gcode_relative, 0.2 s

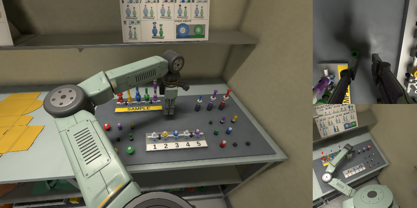R 708 -40 80, -1 0 -100, -99 -11 1, 31. Base. Camera 240 3 535, 74 3 -67, 4 -100 0

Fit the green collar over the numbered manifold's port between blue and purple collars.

G91 G1 X19.8 Y-2.2 Z-11.2
